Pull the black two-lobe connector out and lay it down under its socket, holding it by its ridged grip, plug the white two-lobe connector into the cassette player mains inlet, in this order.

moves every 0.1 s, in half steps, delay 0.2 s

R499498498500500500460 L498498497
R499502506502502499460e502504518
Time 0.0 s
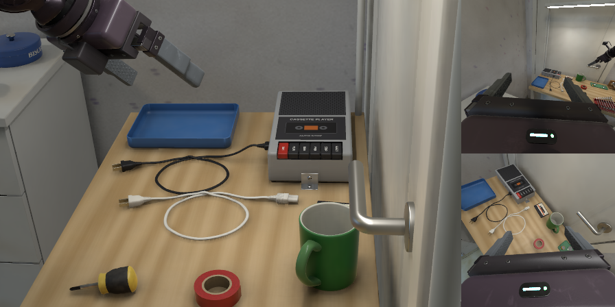C530 R476581438556573539574478436110e389481439 L316548520596508528528504404110e217603474

R500508519503508498460e505512542
R504516540505516497500e502522572
R507522557506522494460e493536599 L498500501
R507530571509526492460e480550616
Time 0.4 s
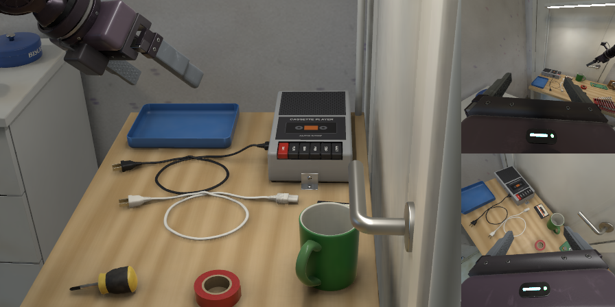C530 R476582441558572538570479432099e390482444 L316548520596508528528504404110e217603474

R508534580512530493460e463554608
R508536580512532493473e447552589
R510538581511532491500e441554579
R512540580511530491500e446558572
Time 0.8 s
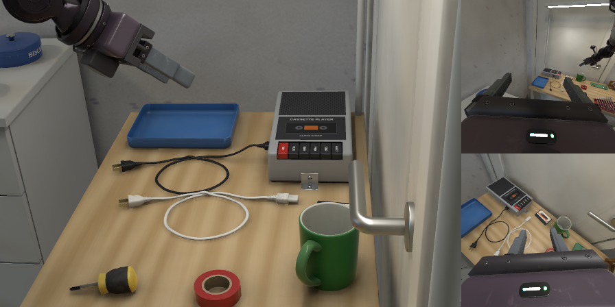C530 R479591461570566528551481416036e383494471 L316548520596508528528504404110e217603474

R512544580511530491500e455562564
R513548581512530493500
R514550579510528494500
R514552576509526492500
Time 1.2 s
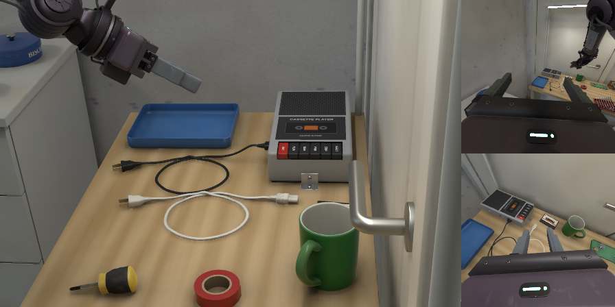C530 R481600477578560517532485406036e375504482 L315548520596508528528504404110e217603474

R517554572509524492500
R518558571508522495500e500580538
R519560568508522495500e493596538
R517564569508520495500e487606532
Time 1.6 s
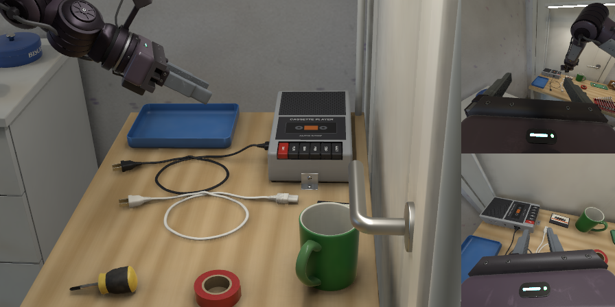C530 R485613494583556506513491401036e373519491 L315548520596508528528504404110e217603474

R516564568506518494500e495604522
R519564564506518494500e516600514
R527566559507518496500e524598504
R535564544505514497500e536594497
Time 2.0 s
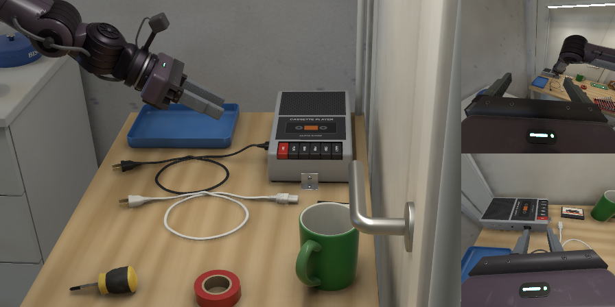C530 R490630512585552494495497400036e373546499 L315548520596508528528504404110e217603474

R539562525503508498500e548580489
R537548510503504498500e544564487
R529530501e532542487
R515514498e516526492
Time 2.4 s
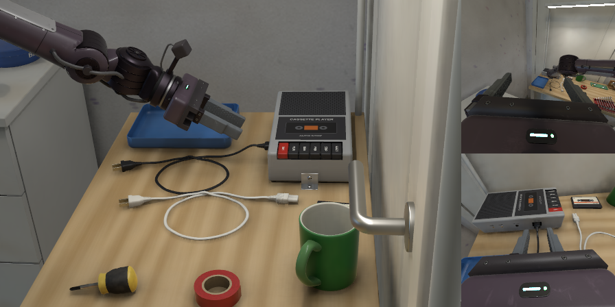C530 R497642519585551489487499401036e379561498 L316548520596508528528504404110e217603474

R503502498e505512497
hold
hold
hold
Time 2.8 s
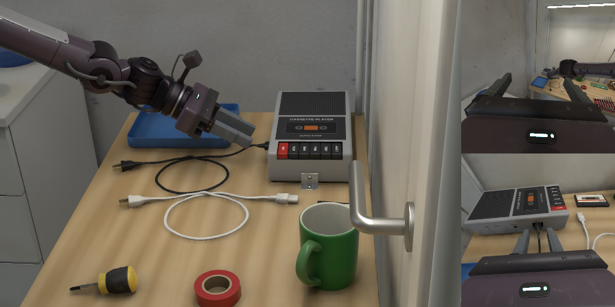C530 R500645519586550489487500401036e383567496 L316548520596508528528504404110e217603474

hold
hold
R500496496
hold
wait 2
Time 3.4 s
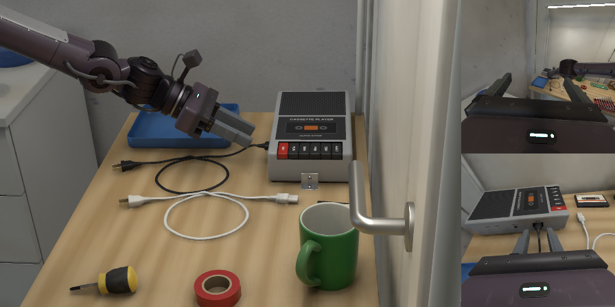C530 R500645518586550489487500401036e383567496 L316548520596508528528504404110e217603474

R505502497
R512508497
R520514495
R524516492
R521512492
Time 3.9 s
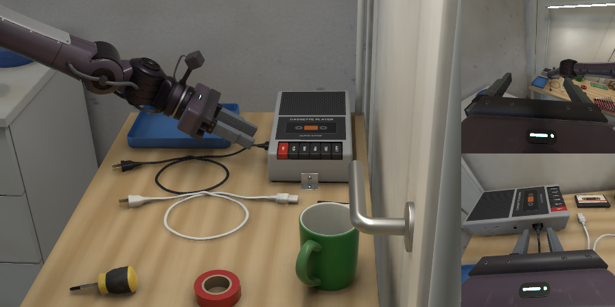C530 R501646518586550489487500401036e385568496 L316548520596508528528504404110e217603474

R514508496
R510504496
R504502500
hold
